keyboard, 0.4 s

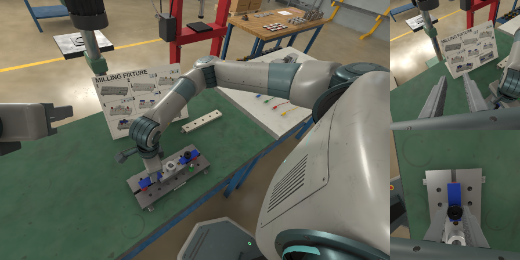R -98 651 327, 0 100 0, -45 0 89, 30. L -265 287 278, -9 61 78, 99 0 12, 35. Camera 1603, 8 75 66, 99 -10 0

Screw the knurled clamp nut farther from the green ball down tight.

R> e47 x30
